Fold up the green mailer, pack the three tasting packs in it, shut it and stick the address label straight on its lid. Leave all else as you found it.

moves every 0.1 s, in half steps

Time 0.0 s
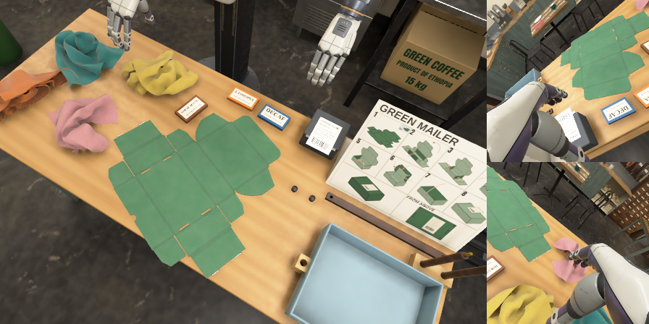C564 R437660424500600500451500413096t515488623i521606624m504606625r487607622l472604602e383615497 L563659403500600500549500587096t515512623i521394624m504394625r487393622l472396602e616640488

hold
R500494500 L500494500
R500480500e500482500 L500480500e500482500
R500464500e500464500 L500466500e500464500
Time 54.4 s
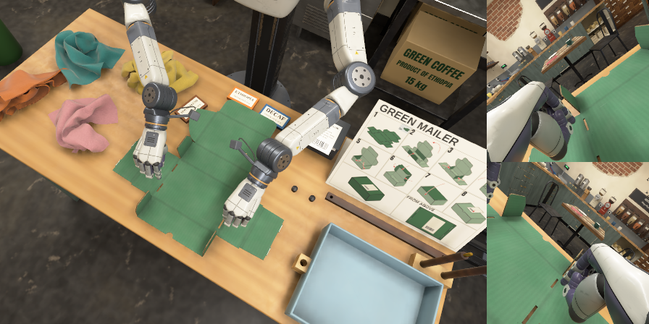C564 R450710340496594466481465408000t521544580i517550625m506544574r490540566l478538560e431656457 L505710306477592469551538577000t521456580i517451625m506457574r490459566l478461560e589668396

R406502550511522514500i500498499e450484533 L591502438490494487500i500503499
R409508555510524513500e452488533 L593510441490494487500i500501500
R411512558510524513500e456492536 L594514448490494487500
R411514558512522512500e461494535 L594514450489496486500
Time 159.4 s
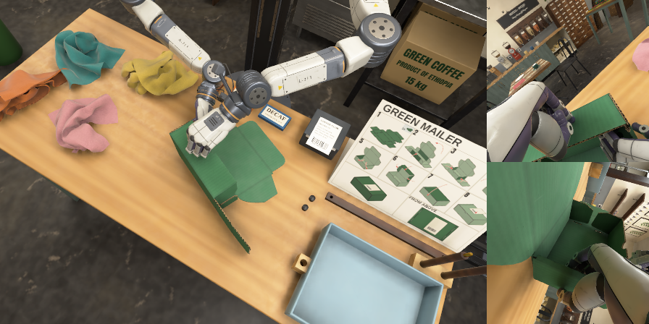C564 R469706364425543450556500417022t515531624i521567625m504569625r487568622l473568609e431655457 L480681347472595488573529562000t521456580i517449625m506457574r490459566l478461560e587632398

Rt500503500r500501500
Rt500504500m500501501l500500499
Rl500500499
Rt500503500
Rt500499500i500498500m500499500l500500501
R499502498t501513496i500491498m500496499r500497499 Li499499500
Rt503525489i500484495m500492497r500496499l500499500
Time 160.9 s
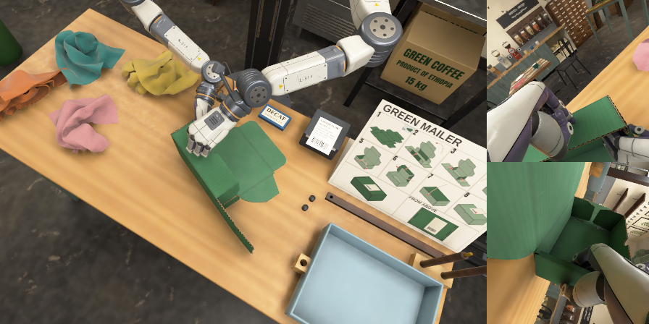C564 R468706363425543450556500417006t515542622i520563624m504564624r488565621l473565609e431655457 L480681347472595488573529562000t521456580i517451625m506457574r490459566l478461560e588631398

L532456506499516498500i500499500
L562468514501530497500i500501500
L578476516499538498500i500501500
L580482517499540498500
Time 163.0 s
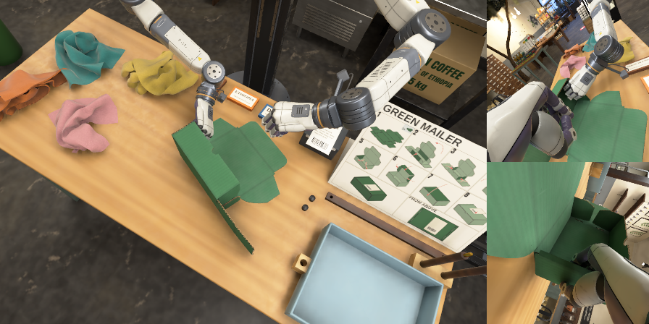C564 R469706363425543450556500417006t516543622i521563625m504564624r488564621l473565609e431654456 L532671358475597507595526484006t519463608i516432629m505453597r490462583l479464569e621633407

Lt496548515i502465496m499448528r498436540l493445539
Lt498528501i502485497m500466508r499453516l492440516
Lt499510498i503490497m500484500r500478500l499464498
Lt500504499m500490500r500489498l501486495
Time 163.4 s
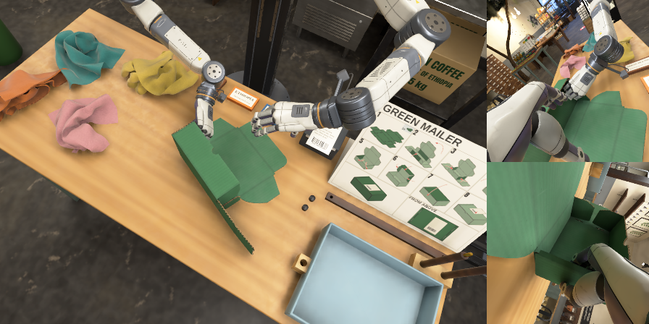C564 R469706363425543450556500417006t516543622i521563625m504564624r488564621l473565609e431654456 L532671358475597507595526484096t515511623i519399626m504400625r487401623l471403606e621633407

Ll501492496
Lt500501500
hold
R498500501t502522489i499482493r500494498
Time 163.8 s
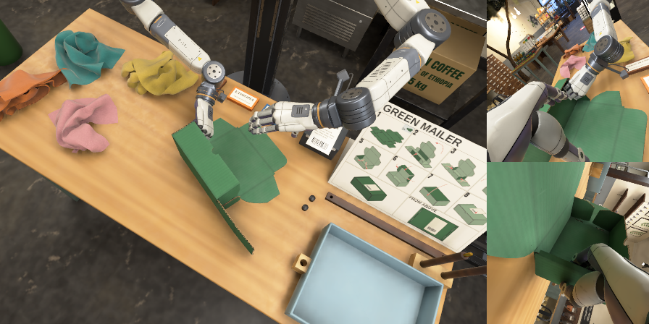C564 R469706363425543450556500417006t516543622i521563625m504564624r488564621l473565609e431654456 L532671358475597507595526484096t515513623i521397625m504394625r487393622l472396603e621633407

R494500501 L496500500 B500500503
R489500504500502500500 L488500500502502499500 B500499506
R483500506500504500500 L481500500500504500500 B500498509
R477500509499506498500 L475500497500506500500 B499498512
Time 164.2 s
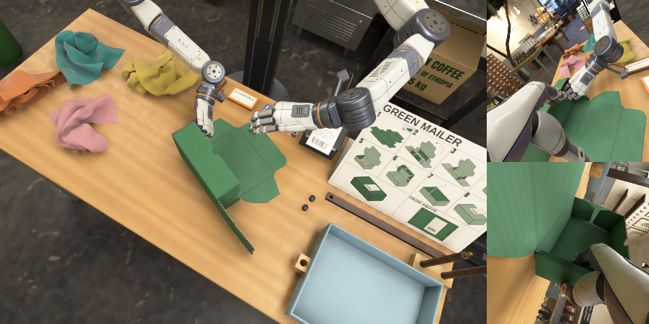C564 R469706363425543450556501417005t516543622i521563625m504564624r488564621l473565609e430654456 L532671358475597508595526484096t515512623i521397625m504394625r487393622l472396602e620634407

R472500512499506498500 L468500498500506500500 B499498515
R469500514500506500500 L467498499500506500500 B500498517
R463500513500508500500 L464500498500508500500 B500497519
R463500513500508500500 L458500497500510500500 B499497520
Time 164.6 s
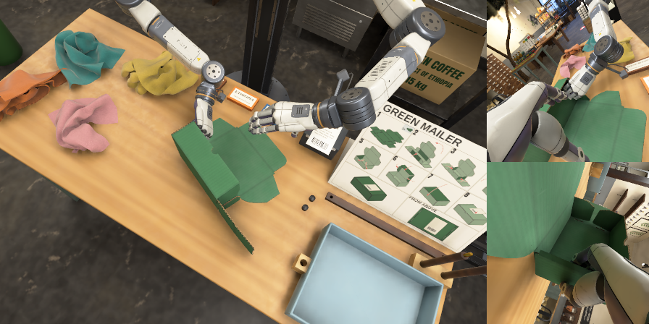C564 R469706363425543450556500417005t516543622i521563625m504564624r488564621l473565609e429654454 L532671358475597508595526484096t515512623i521397625m504394625r487393622l472396602e618634409

R461500517500510500500e478494513 L456500496500508500500 B499497522
R458500519500510500500e478494513 L455498499500508500500 B499496523
R456500517500510500500e475496517 L457502498500510500500 B499496523
R458500516499510498500e475496517 L454502497500510500500 B499496523
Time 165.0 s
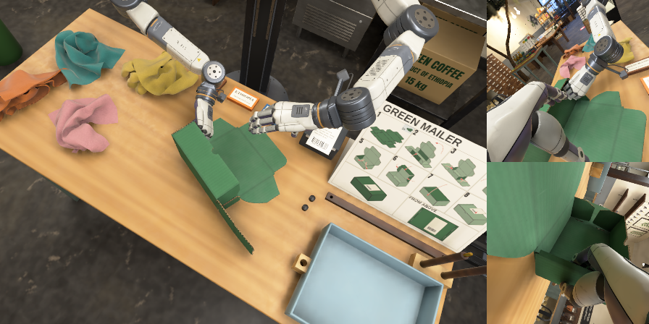C564 R469706363425543450556501417005t516543622i521563625m504564624r488564621l473565609e427653451 L532671358475597508595526484096t515512623i521397625m504394625r487393622l472396602e614634412

R458500516499508498500 L454500497500508500500 B499497523
R462500514500508500500 L458498497500508500500 B499497521
R464500515500508500500 L463498497498508501500e464490487 B499497520
R468500512500508500500t502521490 L465500496500508500500 B499498518
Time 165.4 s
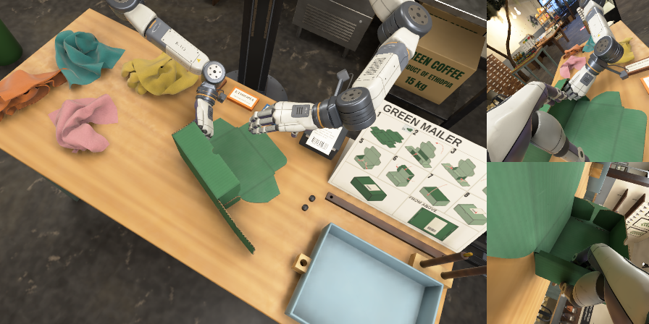C564 R469706363425543450556500417005t516543622i521563625m504564624r488564621l473565609e426652448 L532671358475596508595526484096t515512623i521397625m504394625r487393622l472396602e611634414

R471500510500506500500 L470502497500506500500 B499498515
R476500507500506500500 L476500498500504500500 B499498513
R480500505 L482500497499504498500 B499498510
R487500506 L486498499 B500499507
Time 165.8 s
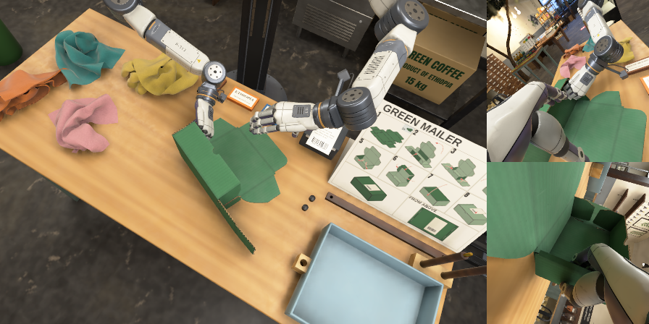C564 R469706363425543450556501417005t516543622i521562625m504564624r488563621l473565609e425652446 L532671358475597508595526484096t515512623i521397625m504394625r487393622l472396602e609633416

L491500501
R497500499
hold
hold
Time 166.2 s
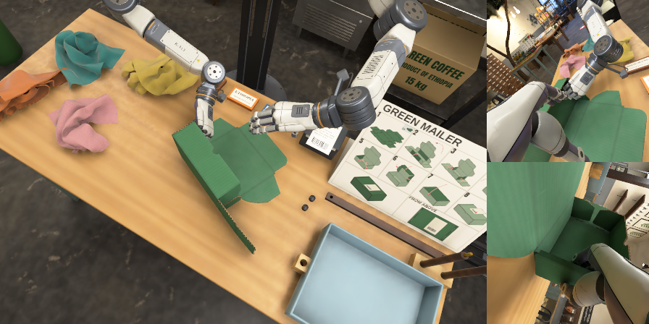C564 R469706363426543449557501418005t516543622i521562625m504564624r488563621l473565609e425652446 L532671358476597508595525484096t515512623i521397625m504394625r487393622l472396602e608633416

R500498500 L500498500
Re497504499 Le500504500
Re495510499 Le502510499
Re492516498 Le502514499
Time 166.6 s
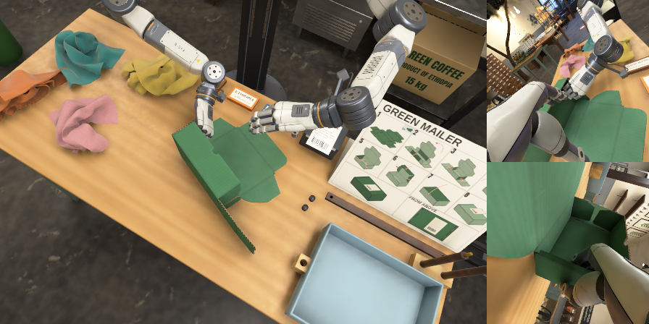C564 R469706363426543449557501418005t516543622i521562625m504564624r488563621l473565609e424653446 L532671358476597508595525484096t515512623i521397625m504394625r487393622l472396602e608634416

Re492518498 Le501516497
Rt501521490i499482493m500494498r501494497e492518498 Le501518497
Re493518500 Le499518498
R500500500e493518500 L500500500e499516498
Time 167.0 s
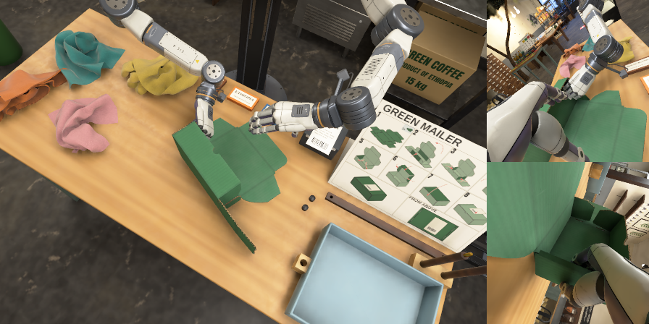C564 R469706363426543449557501418005t516543622i521562624m504563624r488563620l473565609e422657446 L532671358476597508595525484096t515512623i521397625m504394625r487393622l472396602e609638415

Re495514499 Le499512498
L500502500
hold
hold
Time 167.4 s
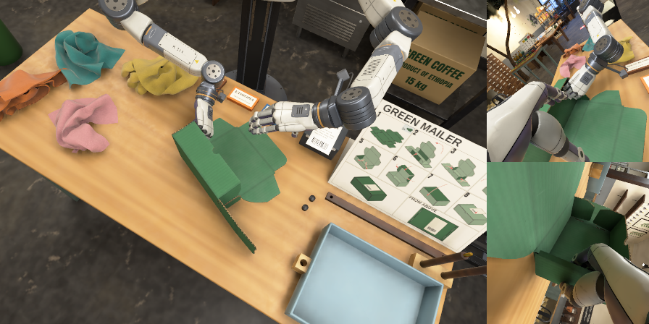C564 R469706363426543449557501418005t515543622i521562624m504563624r488563620l473565609e422658446 L532671358476597508595525484096t515512623i521397625m504394625r487393622l472396602e609639415

Rr500496498
hold
hold
R492498495509500488500 Lt500491501i500508500m500510500r500509500l501507504
R487496489519500477500 Lt500488501i500510500m500512500r500512500l501509505
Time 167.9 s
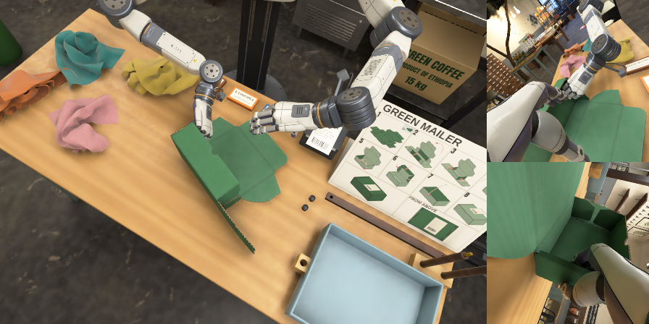C564 R469706363427547450557501418005t515543622i521562624m504563624r488563620l473565609e421658446 L532671358476597508595525484096t515511623i521398626m504396626r487395622l472397603e609639415

R480494486522500470500 Lt500486501i500511500m500511500r500512500l501509504
R478496490522498470500 Li500510500m500512500r500512500l500510504
R468498510519490474500 Li500505500m500512500r500511500l500507502
R458498530519482477500 Lt500497498i500504500m500505500r500505500l499505501
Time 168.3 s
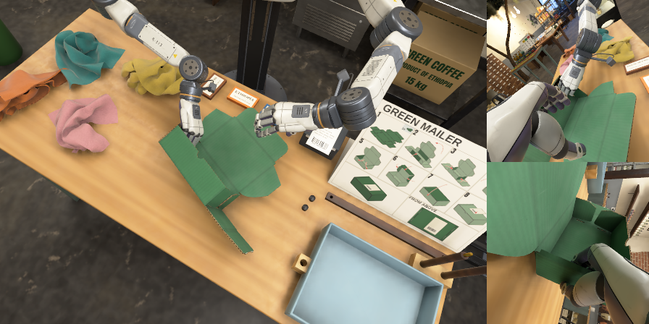C564 R463706363442569457561502421004t515543622i520562625m504563624r488563620l473565609e414653451 L532671358475597508595525484068t515496625i521413626m504414626r487414622l473414610e609639415

R449500543519478477500 Li500504500m500504500r500504500l500502500
R447500544520478479500 L498500504t500496500l499499499
R448502541521476480500 L495508510498500501500t500499500i500499500m500501500l499497498
R450502537522476482500 L491518517497500502500t500492500i500502500m500502500l499496498
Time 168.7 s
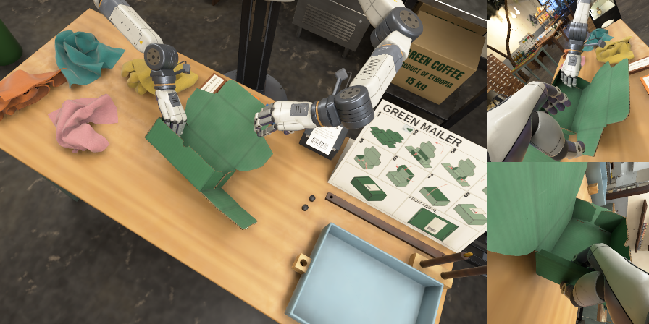C564 R454706372460582460574503432004t515544622i520562625m504563624r488562620l473565609e402646464 L531672360475597507595526484062t515493624i521415626m504416626r487416622l473418611e610640416

R453504535522478482500 L490522522495500503500t500497500i500501500m500501500l499496498
R453504535523478484500 L489522525493500504500t500494500i500504500m500502500l499497498
R454506532523476484500 L489524525494500506500t500501500i501500500m500500499
R457506529524476486500 L488524523492500507500
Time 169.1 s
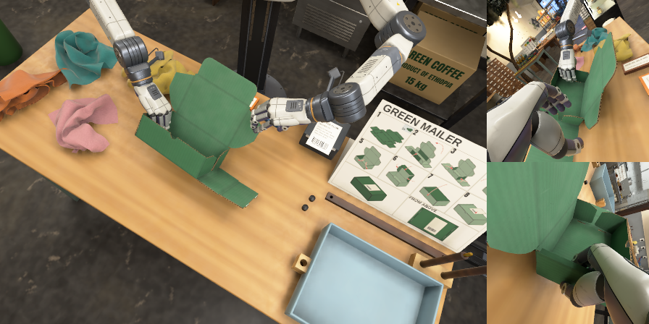C564 R445707379476592468584503446004t516544622i520562625m504563624r488562620l473565609e396639473 L529677365472596503594528483056t515488624i521418626m504417625r487416622l473418611e615644418

R460508527524478486500e492486514 L490524522494500509500i500499500m500499500
R463508527527478486500t501520491i500481492r500498499e497498507 L490524522494500509500
R467508527528476488500e502508496 L490524522495502508500
R472510527526474489500e505510490 L488522523495502508500
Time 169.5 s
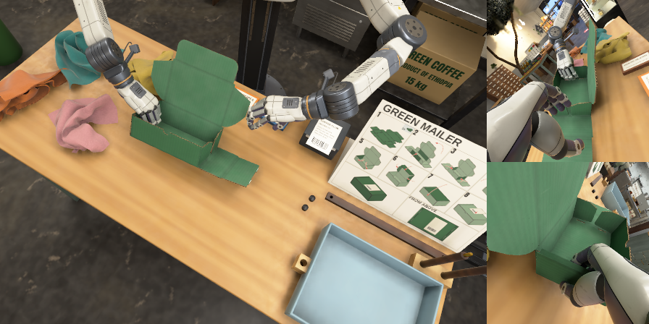C564 R439708385488597481591504459004t516544622i522562625m504563624r488562619l473565609e395638475 L527681369467594499593532481058t515490624i521417626m504416625r487416622l473418611e619649421

R472510524527476491500 L488524523497502507500
R472510524528476492500 L490524522497502507500
R476512522526476493500i498481493m500494497 L490522522497502507500
R480512521525478494500 L490526522496500505500
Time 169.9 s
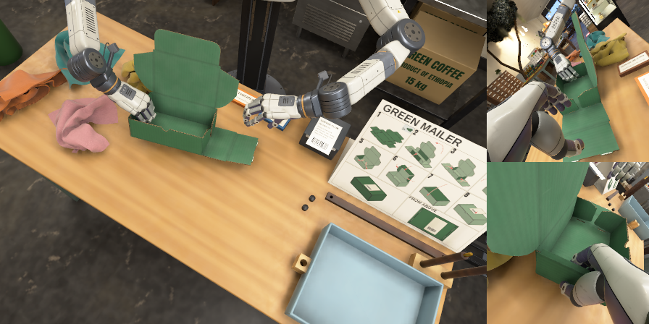C564 R433711391497600501598503479004t516544622i521562625m504563624r488562619l473565609e397640471 L524686374462593496591536479058t515490624i521417626m504417625r487416622l473418611e622654423

R488506514517486497500 L494540513
R494502506 L498554504e500522507
L498558501e494524506
L500558500e492526507
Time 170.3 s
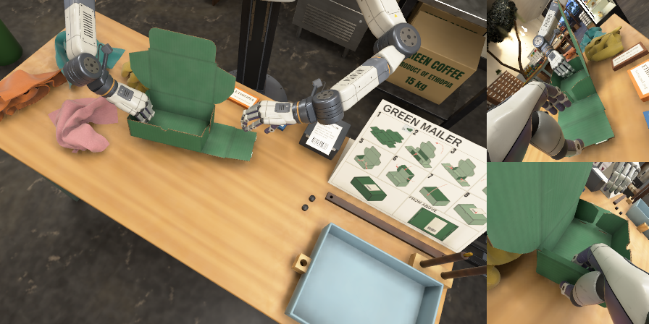C564 R432711393498600506598503483004t516543622i520562625m504562624r488562619l473565609e399641468 L523696375462592495591536479058t515490624i521417626m504417625r487416622l473418611e622659425

L500558500e491530508
L500556500e492526507
Ri500480492m501494498r500499500 L500536500e495514503
hold
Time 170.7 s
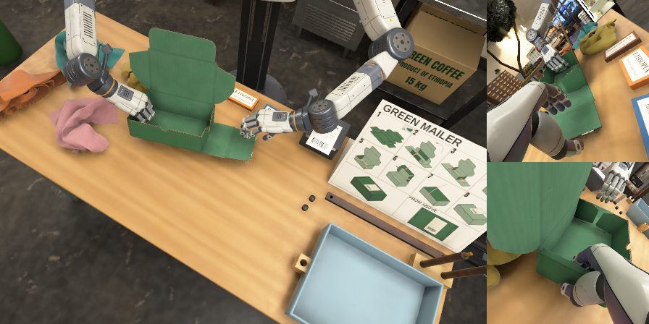C564 R432711393498600506598503483004t516543622i522562625m504562624r488562619l473565609e399641468 L523707375462592495591537479058t515490624i521417626m504417625r487416622l473418611e620663426

hold
hold
hold
hold
R501498502
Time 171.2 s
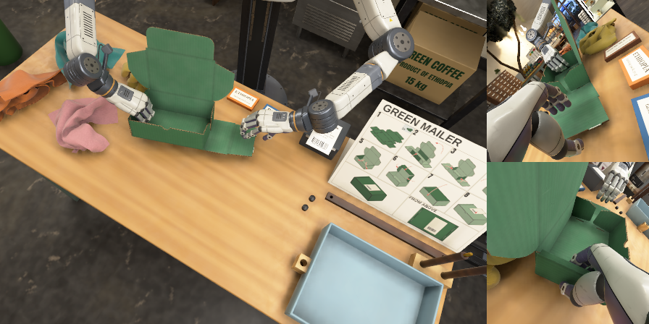C564 R432712393498600506598503483004t516543623i522561625m504562624r488562620l473565609e399641468 L523707375462592495591536479058t515490624i521417626m504417625r487416622l473418611e620663426

hold
hold
R500498500
hold
L499502498
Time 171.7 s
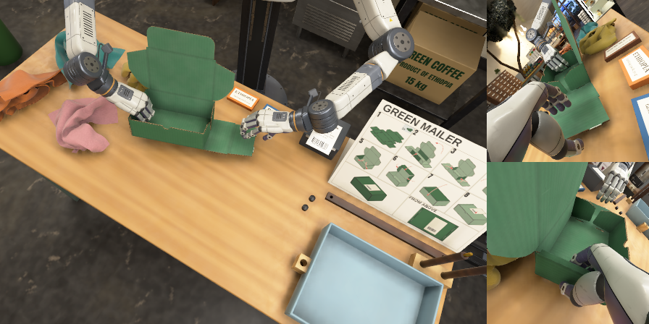C564 R432711393498600506598503483004t516543623i522561625m504562624r488562620l473565609e399641468 L523706375462592495591536479058t515490624i521417626m504417625r487416622l473418611e620663426

L492514495501502502500
L486526492
L482534490502502499500
L480530491502502499500
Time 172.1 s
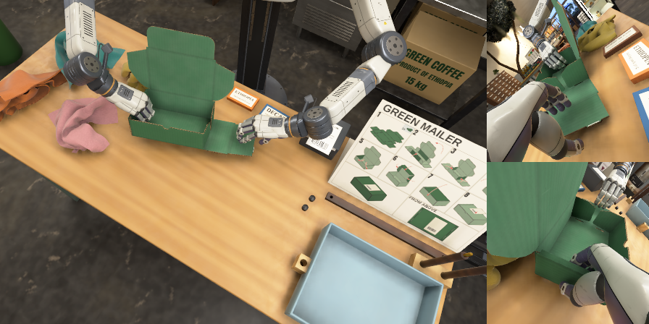C564 R432711393498600506598503483004t516543623i522561625m504562624r488562620l473565609e399641468 L521712374462592497590537478058t515490624i521417626m504417625r487416622l473418611e616666425

L481520495
L484506500
L483500503
L483498503
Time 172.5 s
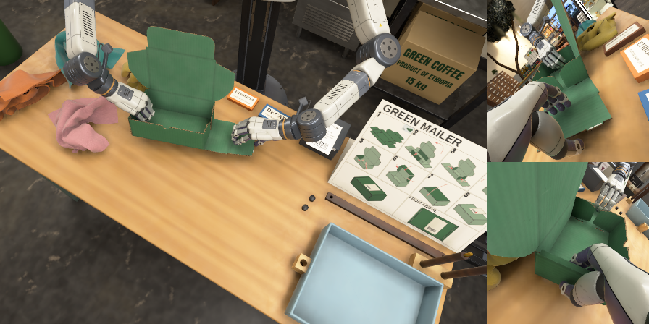C564 R432711393498600506598503483004t516543623i522561625m504562624r488562620l473565609e399641468 L517714374461592498590537478058t515490624i521417626m504417625r487416622l473418611e612667424

L485490507
L489478509
L492472510
L491472508e509480495
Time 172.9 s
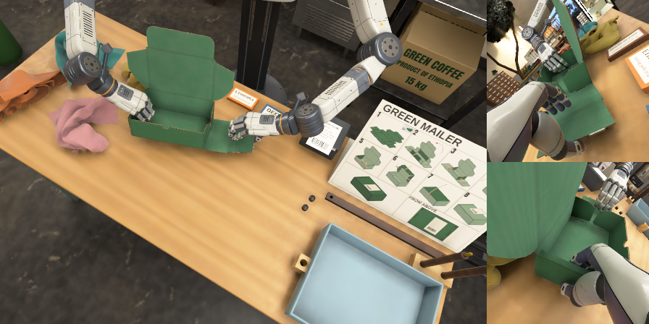C564 R432711393498600506598503483004t516543623i522561625m504562624r488562620l473565609e399641468 L515710375462592497590537478060t515491624i521417626m504417625r487416622l473418611e612666424

L489474509t500498500
L487474510t500497500
L486474511
L481472511t500496500
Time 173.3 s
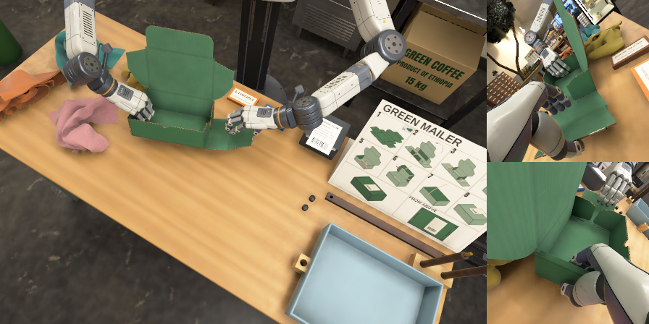C564 R432711393498600506598503483004t516542623i522561625m504562624r488562620l473565609e399641468 L512704377462592497590537478059t515491624i521417626m504417625r487416622l473418611e613663422

Rt500522490i498480491m500493497r500499500 L473468514
R500500500 L464460517502500499500
R500502500502500499500 L458458519501500497500
R501502497506500499500 L454460516501500495500t500496501
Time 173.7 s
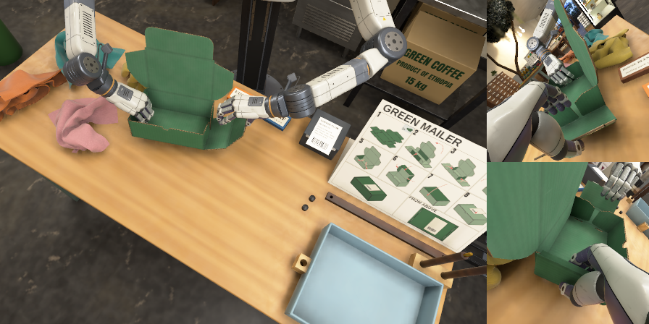C564 R431711393498600507598503483004t516542623i524560625m504561624r488562620l473565609e399641468 L505696381463593498591536478059t515491624i521417626m504417625r487416622l473418611e611659420

R501504495511500498500 L451464511503498493500
R500504493512500497500 L446468507505498492500e456466478
R500506496512500497500 L444474504504500491500t500497500e446464477
R500506496511500498500t500524489m500495498 L440478501504500491500e441466480
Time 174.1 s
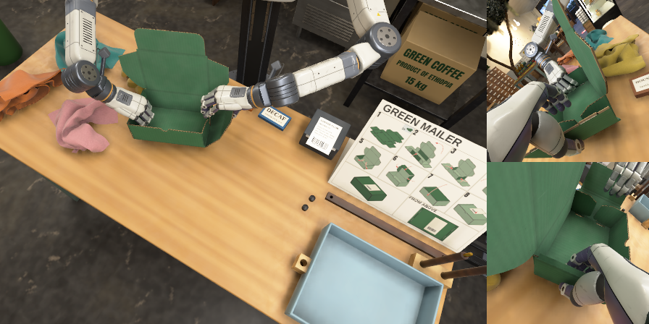C564 R431713392500599515598503483004t516541623i524559624m504561624r488562620l473565609e401642464 L493689382469595500593530479058t515490625i521417626m504417625r487416622l473418611e602652416

R500506496512500497500 L436486502505500490500
R499506494512500497500 L434490500504498488500
R499508494513498499500 L435498497503498486500t499498499
R499508494515500498500 L436504494503500486500
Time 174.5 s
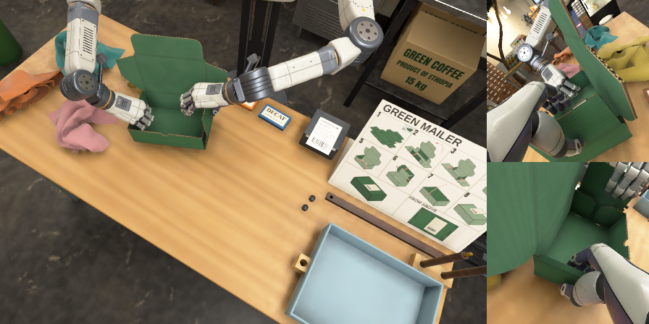C564 R431714391501597524599503484004t516542623i524559624m504562624r487563620l473565609e405644458 L480688382478597504596522481057t515489624i521417626m504417625r487416622l473418611e586647413

R501508495517500497500 L435510493505500485500
R500508496515500498500 L439514492506500487500
R502504496t501525488m500494497r501498500 L460510496
L482504501499500498500t501492500
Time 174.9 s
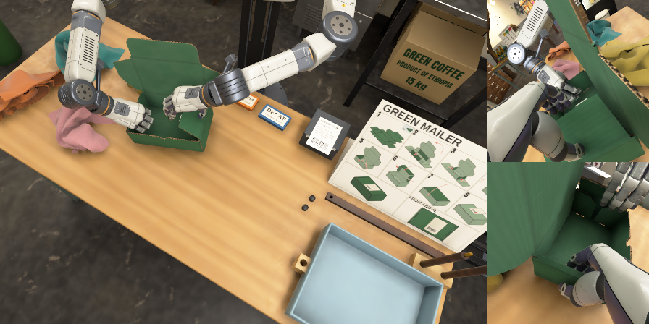C564 R431715391503595532599503483004t516541624i524559624m504561624r488562620l473565609e410646453 L471690381486599507597515482064t514496624i521417626m504417625r487416622l473418611e569645414

R503500498502498499500 Lt501489501
Lt501488501
R503500498500500500500 Lt501490500
hold
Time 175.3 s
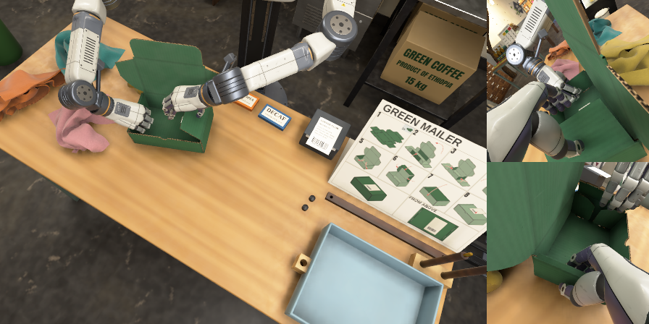C564 R431715391502594533599503483004t516541624i524559624m504561624r488562620l473565609e411646452 L470690382486599506597515482059t515490625i521417626m504417625r487416622l473418611e569644414

L500500500501500502500t501491500
hold
R502500499t501522490i496483492m500497498 L506498499t500495500
R503502501495500499500t500517493i496486494m500498499 L530484496e535486493
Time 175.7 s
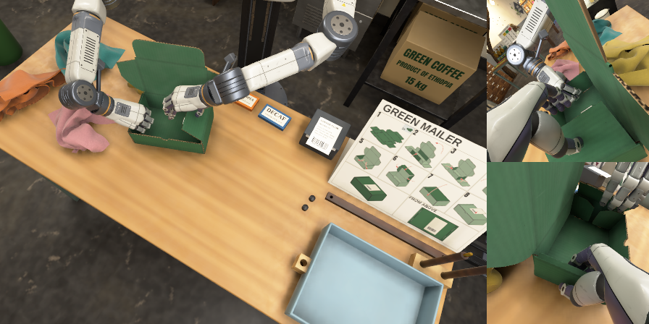C564 R431715391502594533599503484004t515541623i521559624m504561623r488562620l473565609e411646452 L471689382486599506597515482055t515487625i521417626m504417625r487416622l473418611e569645414

R503504501490498499500t500514494i498488495m500499499r500500501 L558466491t500497499
R501506502487498501500t501512496i500491497m501499500 L574460488
R501508502487498501500t501510496i500492497m501500500 L579464487t500500499
R500510504488500500500t501509497i500492497r500499500e482492520 L582470488t500502500
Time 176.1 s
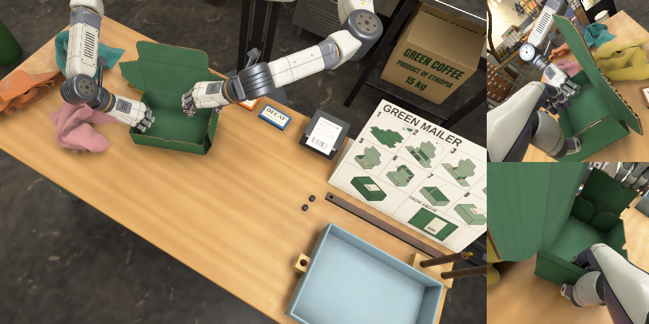C564 R431715391502597525599502484005t515541623i520560624m505562624r488562621l473565609e407646456 L485682379485599506597516482053t515484624i521417626m504417625r487416622l473418611e583641412

R502512503488500500500t501508498i500493498r499499500l500501500 L583476490501500502500t500504501
R502512503487500501500t501508498i500494498 L593496495502500508500t500504501e593512511
R500514504487498501500t501508497m499500500 L600518500503502517500t500503500e604534521
R500514504488498500500i500496499r500499500 L607534499503502524500e610552534
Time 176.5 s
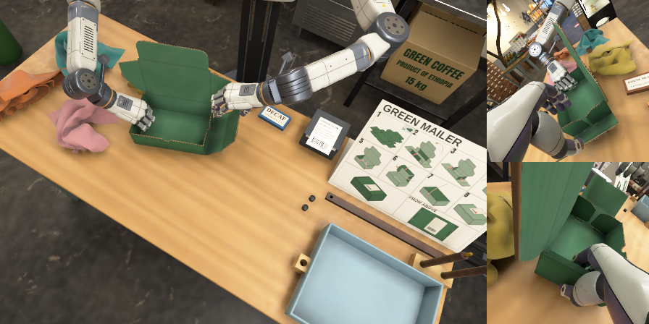C564 R432716391502599515599501485006t515540624i521559624m504562624r487562621l473566609e404644460 L506682379477597507595524481057t515489624i521417626m504417625r487416622l473417611e602643414

R500514504488498500500 L603542496505500527500t500501500e597558540
R500514504488498500500t501507498 L587558494506498529500l499496499e573570543
R500514504488498500500m500501501r500499500 L565578496508496528500e550578544
L529594499507494524500e517578536
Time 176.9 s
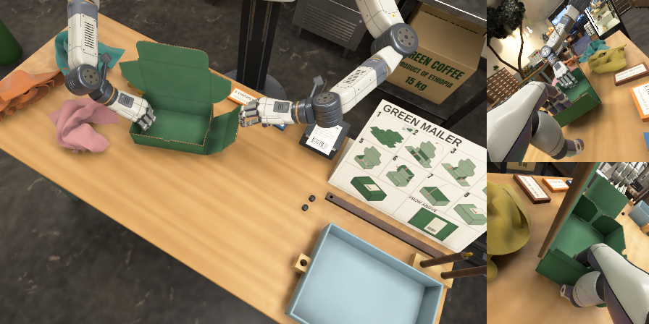C564 R432717391502600508599500485006t515540624i521560624m504562624r487561622l473566609e402644464 L521692378459591510589542484058t515490624i521417626m504417625r487416622l473416611e619658423

R499510503498500501500t501508497r500499500 L500596504504494519500l500498499e497572530
L489564504502498511500l500497499e489544516
Ri499496499
Rt501508498r500499499 L499502498500500500500l499497499
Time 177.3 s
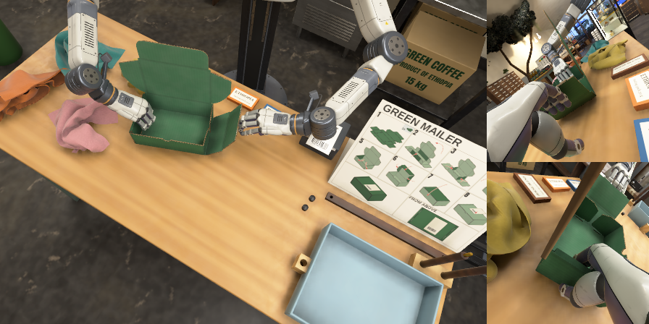C564 R432717392501600507599500485007t515540623i520560624m504563624r487561622l473566609e401644464 L521705379451587510586550487058t515490624i521417626m504417625r487416622l473417611e618668427

Ll499497499
L497498499
L489486497501500502500
L477476497500500504500
L465468500501500506500
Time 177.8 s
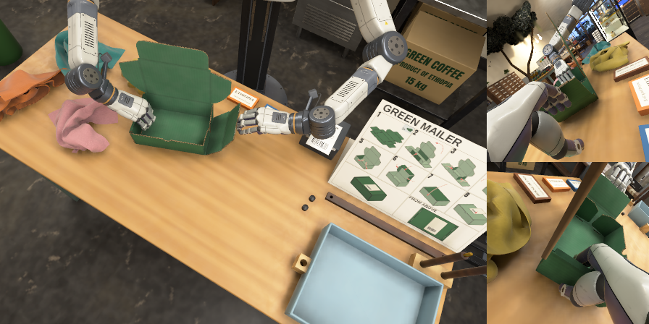C564 R432717392501600507599500485007t515540624i520560624m504563624r487561621l473566609e401644464 L519703378450586511585551487058t515490624i521417626m504417625r487416622l473417611e617667426

L454468505502500508500
L446470507502500508500
L441476507501500509500
L439486507501500509500e469502491
